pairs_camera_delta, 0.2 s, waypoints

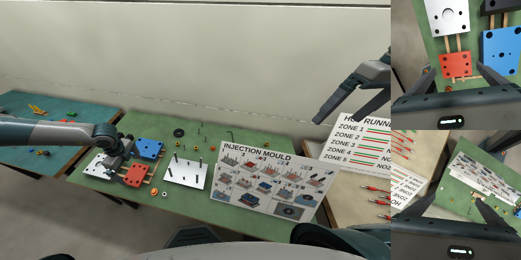R 453 -37 414, 0 67 74, -100 7 -7, 128. L -314 194 641, 0 68 74, 23 -72 66, 128. Base. Camera 1545, 0 -67 -74

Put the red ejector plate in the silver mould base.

R: position x=+0 y=+0 z=+0 rotation rx=+0.1 ry=+0.1 rz=+0.0 | L: position x=+2 y=+15 z=+13 rotation rx=+0.4 ry=+0.3 rz=-0.2 | base forward=-1 left=+1 turn_left=+0.0
